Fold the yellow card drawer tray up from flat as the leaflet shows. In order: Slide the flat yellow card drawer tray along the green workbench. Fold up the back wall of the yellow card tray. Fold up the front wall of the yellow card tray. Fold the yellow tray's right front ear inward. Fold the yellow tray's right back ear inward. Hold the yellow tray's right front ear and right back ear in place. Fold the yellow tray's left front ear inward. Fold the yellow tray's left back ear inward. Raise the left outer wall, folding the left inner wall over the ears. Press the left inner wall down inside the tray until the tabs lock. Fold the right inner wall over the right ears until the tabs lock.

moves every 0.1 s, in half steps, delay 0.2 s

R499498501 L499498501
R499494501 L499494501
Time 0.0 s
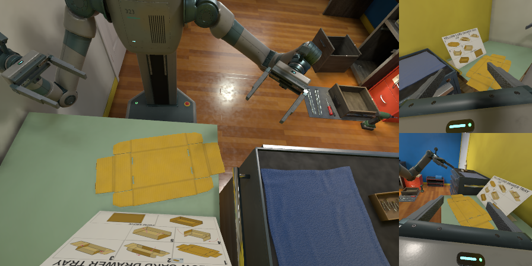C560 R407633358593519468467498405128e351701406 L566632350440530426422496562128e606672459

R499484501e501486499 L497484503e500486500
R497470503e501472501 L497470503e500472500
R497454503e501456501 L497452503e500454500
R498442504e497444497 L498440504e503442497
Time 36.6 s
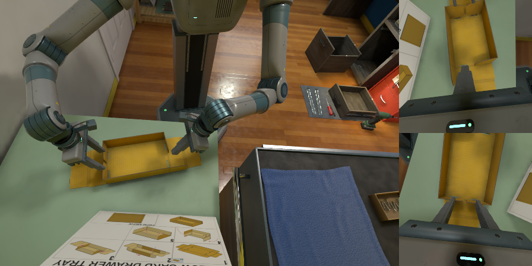C560 R424683318521598504523499403061e376626393 L492678325451586489477500597000e586645385

L530578452e490508504
L516576499
L503552540
L491526559
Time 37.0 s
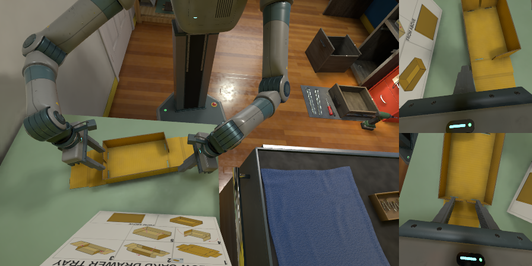C560 R424683318521598504523499403061e376626393 L499684310451587489477499597000e584641382

L482512564
L473508557
L463508552
L454504541
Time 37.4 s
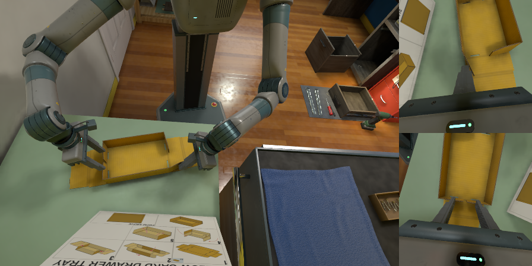C560 R424683318521598504523499403060e376626393 L498690317451586488477500597000e587648387

L446502532
L441500518
L439502504e445498493
L440504489
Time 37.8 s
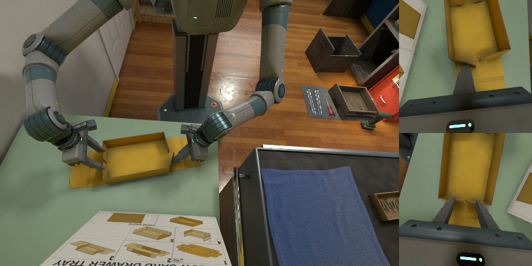C560 R424683318521598504523499403060e376626393 L491691325451586488477500597000e585650389

L442508477
L448512463
L457514455
L471512459
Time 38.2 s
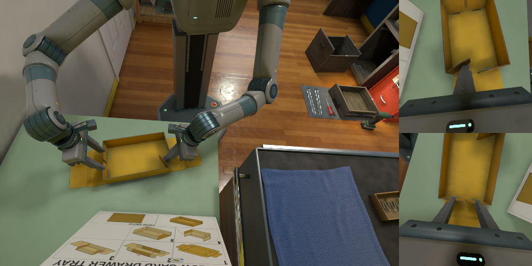C560 R424683318521598504523499403061e376627393 L482692324451587489477500597000e576649388

L482508465
L491504478
L500500494499500499500
L514484525497504497500
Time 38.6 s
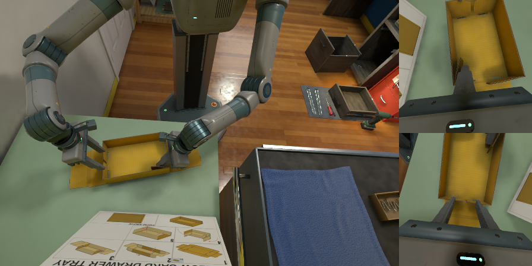C560 R424683318521598504523499403061e376627393 L476694317451587489477500597000e568645385

L528470553495508494500
L535464557492518488500
L535470549488528481500
L532474536487536477500e518478484
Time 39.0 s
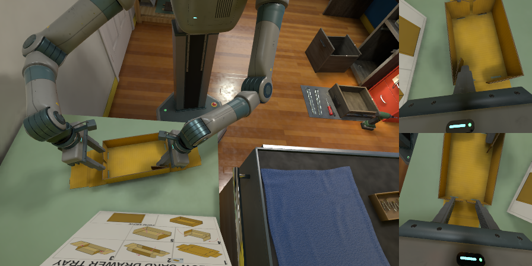C560 R424683318521598504523499403061e376626393 L477692320452587488479501598000e570646385

L532476530486538472500
L537478526486540472500
L538482525485540474500
L540484521485540474500
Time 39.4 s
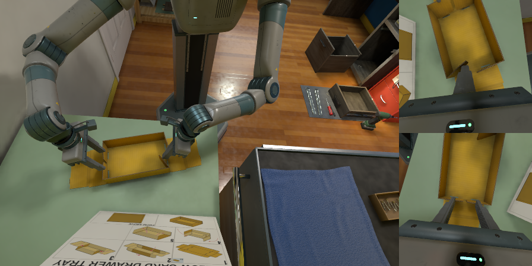C560 R424683318521598504523499403061e376626393 L482688327461591489496510599000e576644383

L537488521485538474500
L539488519485538474500
L540492518486538472500
L542492517486538472500
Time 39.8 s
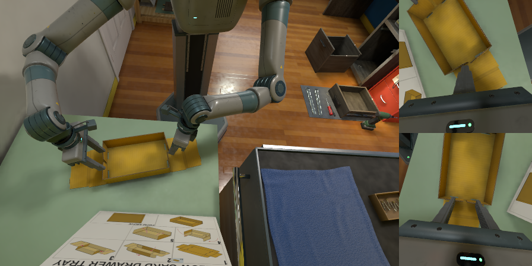C560 R424683318521598504523499403061e376626393 L489685330472595488521519596000e579638380

L544494517486538472500
L544496517485538474500
L544498517485540474500
L545502514485540474500e520480490
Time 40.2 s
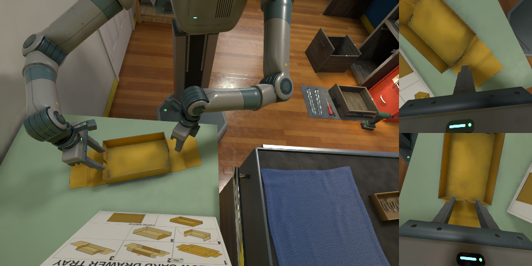C560 R424684318521598504523499403061e376626393 L495683333484597484544522587000e582633377

L543506512486538472500
L542508511486538472500
L543510510485538474500
L543512510485538474500
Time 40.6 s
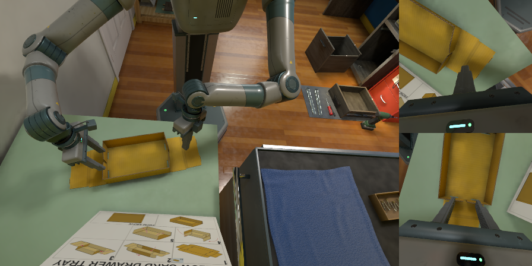C560 R424684318521598504523499403061e376627393 L502684335494597477565521573000e587630375

L545514508485538474500
L542518508485538474500
L544518507485538474500
L544520507485538474500
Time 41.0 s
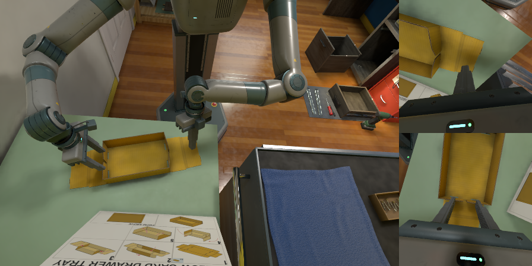C560 R424684318521598504523499403061e376627393 L509686337503595468582516555000e590626374

L541518507485538474500
L537516505487534477500
L531512505488526481500
L520508504494516487500
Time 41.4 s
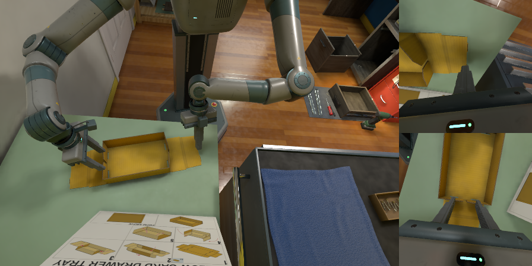C560 R424684318521598504523499403061e376627393 L516689338509590458594507535000e595623373

hold
hold
hold
L503518503e505516509
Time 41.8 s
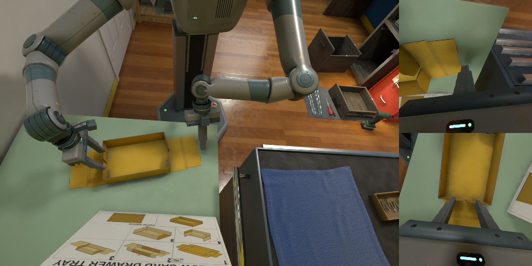C560 R424684318521598504523499403061e376627393 L520690338511587453597500523000e597622373

L505534503501500501500
L505544503
L501540501
L494526500
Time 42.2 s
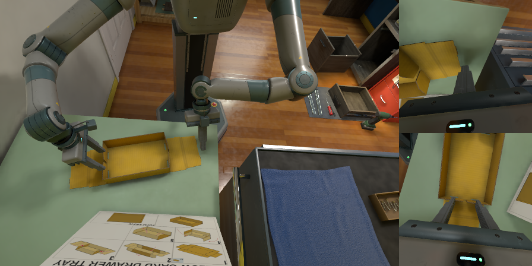C560 R424684318521598504523499403061e376626393 L520693339511587453597500523000e597623374

L486512496
L480504496
L476502494
L479498495
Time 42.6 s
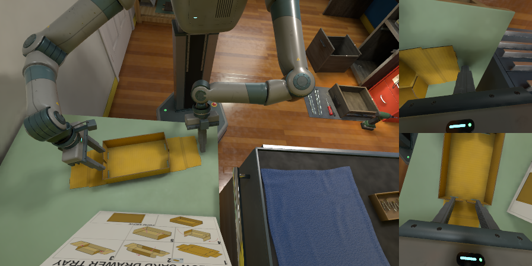C560 R424684318521598504523499403061e377626393 L520697339511588453597500523000e596626375

L486490496
L490482495
L489472497498502504500
L486464496495502512500
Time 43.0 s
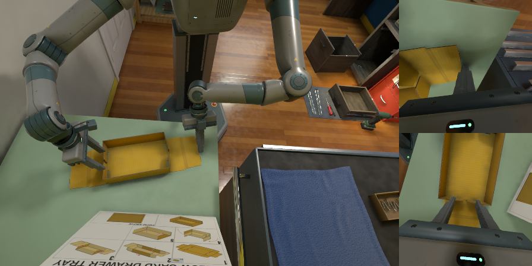C560 R424684318521598504523499403061e377626393 L518697338512588453597499523000e593625374

L483460496493500522500
L480458496491500532500
L480462496492500539500
L478470496491502541500
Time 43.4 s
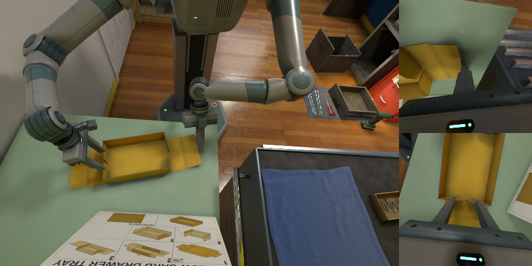C560 R424684318521598504523499403061e377626393 L518692338509587452597503523000e596624374

L473480494491502541500e559532533
L457492490489500539500
L443502487491500538500
L439496485492500534500
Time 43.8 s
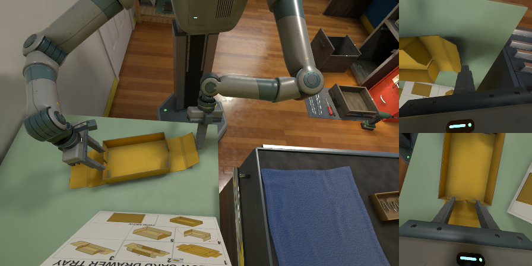C560 R424684318521598504523499403061e376626393 L515687337491585448594524522000e605625377

L446482487493502528500
L455464489495502521500
L459458491496500517523
L459462491498500513500
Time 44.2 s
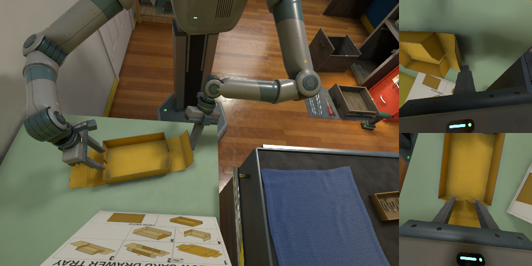C560 R424684318521598504523499403061e376627393 L506686335476580445588542521000e607631381

L459470491498500510540
L458480489497500505527
L458488489497500503512
L455494489
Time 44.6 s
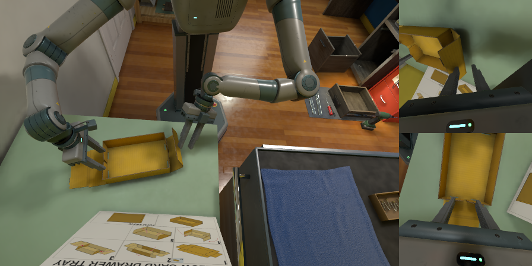C560 R424684318521598504523499403061e377627393 L500680334469577443585549520049e605631380

L452496489500500500507
L448498487
L444502488500500500482
L440512487
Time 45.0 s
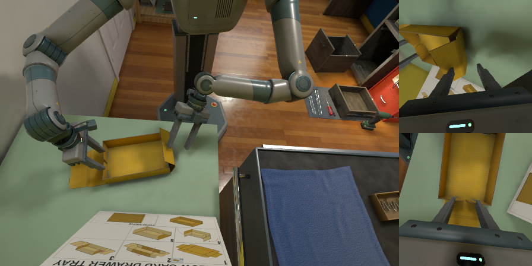C560 R424684318521598504523499403061e377627393 L493679332469575442584550520068e598631378

L440520487
L457522490
hold
hold
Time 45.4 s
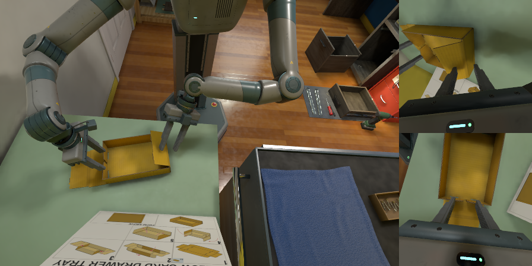C560 R424684318521598504523499403061e377627393 L483680330469575442584550520049e589631376

L497502500
hold
hold
hold
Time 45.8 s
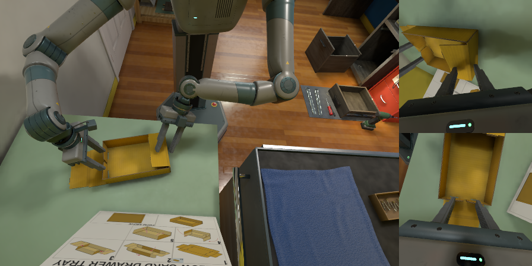C560 R424684318521598504523499403061e377627393 L481681329469575442584550520050e586632376

hold
L499506499505502488500
L496512498509502474500
L496520498509502462500
L496528498509500459500
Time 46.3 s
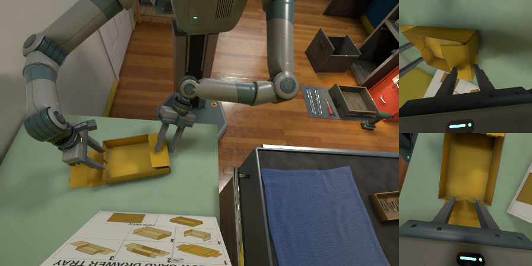C560 R424684318521598504523499403061e377627393 L480682329469576443585549520050e585632376

L500534500510500457500
L503538500511500458493
L506536500509500459500
L507534502509500462492
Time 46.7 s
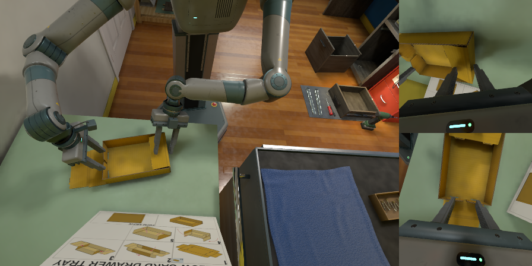C560 R424684318521598504523499403061e377627393 L480686329486584447593529521050e573626372

L507530502509500468500
L510526502507500475494e450500507
L515514502
R502524506 L520504504
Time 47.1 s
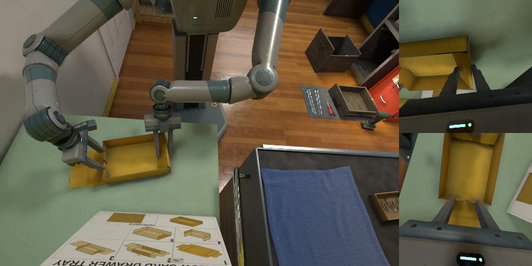C560 R424684318521598504523499403061e377627393 L480691329504587451597507522038e561622372

L520498504
hold
L508496500499498499500
L507498502500498497467
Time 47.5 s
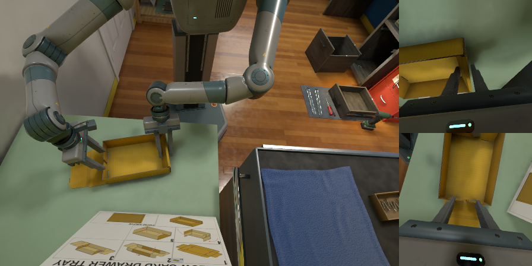C560 R424684318521598504523499403061e377627393 L482693330510588453598501522033e559623372

hold
hold
hold
L501502499
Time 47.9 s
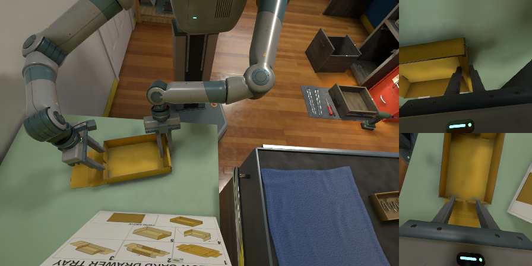C560 R424684318521598504523499403061e377627393 L483692330510588453597501523022e560622372

L497512497
L497522497
L497532497
L497542497
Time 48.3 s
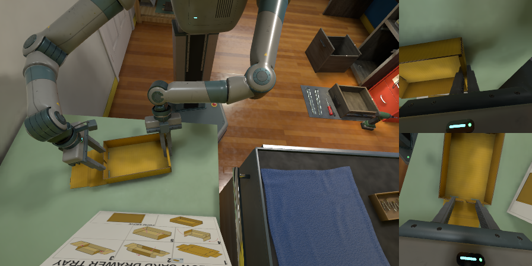C560 R425684318521598504523499403061e377627393 L484692330511588453597500523009e560622372

L497548497
L497548497
L497544497
L497534500
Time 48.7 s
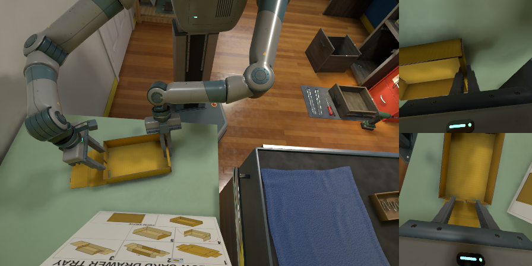C560 R425684318521598504523499403061e377627393 L484694330512587453597499523009e559623373

L497516500
L497504500
L497502500
hold
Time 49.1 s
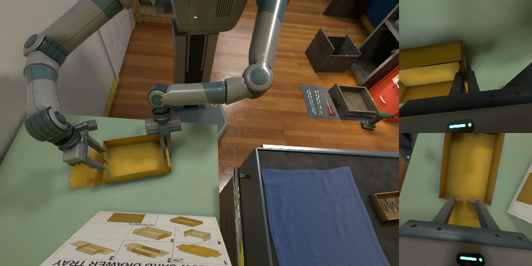C560 R425684318521598504523499403061e377627393 L484696330512587453597499523009e559624373

hold
hold
R504500507
R505480506501502501500e503500497
R498466504499516499500
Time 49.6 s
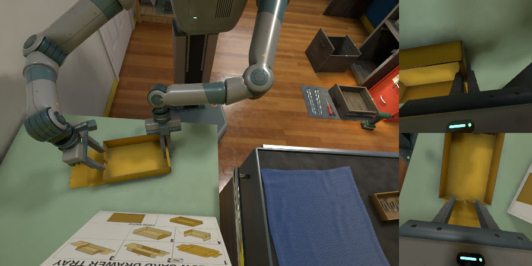C560 R424684318521598504523499403061e377627393 L484696330512587453597499523009e559624373

R487458501496530496460
R473462497495540494460
R466474495495544491460
R464488492495546491470
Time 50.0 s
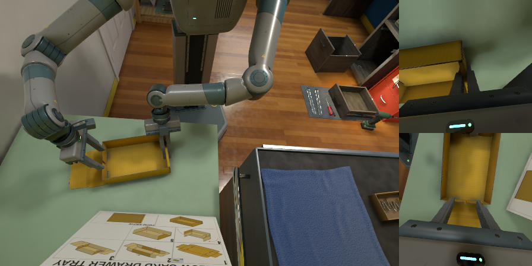C560 R424680318522598502516499401062e375626394 L483696329511587453597500523009e559623373

R462496494495548491500
R461500492495548491500
R458500492495548491500
R457502490495548491500e481496539
